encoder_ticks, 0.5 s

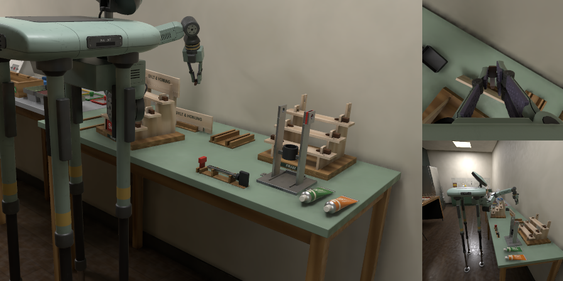R joints -67 109 67 99 84 96 -66, 752 130 209, 34 10 -94, 48 -87 8, 15. Torso joints 617. Base. Camera -840 -1220 594, 75 59 -31, 63 -77 6
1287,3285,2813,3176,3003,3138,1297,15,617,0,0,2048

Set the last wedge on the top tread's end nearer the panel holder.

1287,3284,2814,3175,3003,3138,1298,0,617,-1,-91,2050
